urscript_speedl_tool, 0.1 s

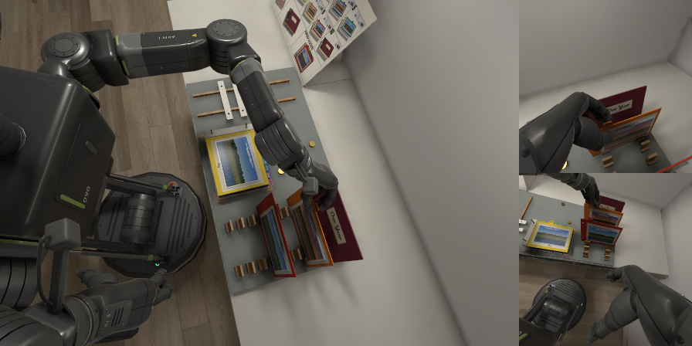R -177 489 -20, -41 88 26, 89 44 -9, 96, tips 15 -12 123, 23 106 124, 6 106 125, -10 40 66, -22 39 60. L 191 615 130, 5 86 -50, -96 -10 -26, 13, tips 15 -33 124, 24 -61 126, 6 -61 126, -10 -40 66, -22 -39 60. Base. Camera 1592, 9 94 32, 100 -9 0

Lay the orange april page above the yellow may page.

speedl(in_tool([0.000, 0.000, 0.000, 0.00, 0.00, 0.00]), a=5) # right
rq_move(0) # right
set_thumb([0.000, 0.000, 0.000]) # right
set_index([0.000, 0.000, 0.000]) # right
set_middle([0.000, 0.000, 0.000]) # right
set_ring([0.000, 0.000, 0.000]) # right
set_little([0.000, 0.000, 0.000]) # right
speedl(in_tool([-0.004, 0.004, 0.002, -0.07, 0.01, -0.04]), a=5) # left
rq_move(222) # left
set_thumb([0.000, 0.000, 0.000]) # left
set_index([0.000, 0.000, 0.000]) # left
set_middle([0.000, 0.000, 0.000]) # left
set_ring([0.000, 0.000, 0.000]) # left
set_little([0.000, 0.000, 0.000]) # left
set_base([0.000, 0.000, 0.00])
